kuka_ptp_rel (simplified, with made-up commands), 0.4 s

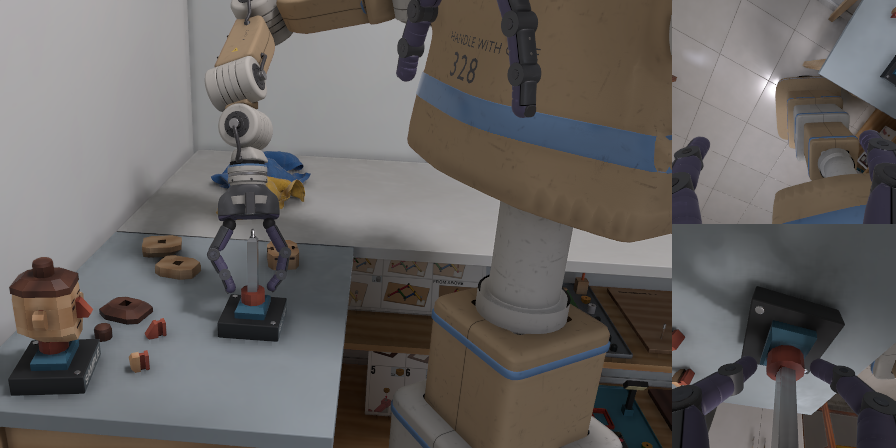R joints 73 59 -107 116 -40 -11 -27, 320 -238 846, 12 40 -91, -96 28 0, 46, tips 0 -32 146, 0 31 146. L joints 144 23 -100 111 -84 50 -94, 298 178 1218, 0 0 -100, 0 -100 0, 126, tips 0 75 146, 0 -74 147. Torso joints 557. Base. Camera 623 589 1299, -44 -82 -37, -89 46 4

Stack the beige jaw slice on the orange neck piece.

R: PTP_REL {A1 6.20, A2 1.18, A3 0.70, A4 -0.09, A5 -12.58, A6 0.14, A7 8.37}
R: GRIP(79.1)
R: SET_thumb({thumb_x 0.0, thumb_y -16.6, thumb_z 0.1})
R: SET_index({index_x 0.0, index_y 16.3, index_z 0.1})
L: PTP_REL {A1 -0.03, A2 -0.04, A3 -0.07, A4 -0.10, A5 -0.01, A6 -0.02, A7 -0.10}
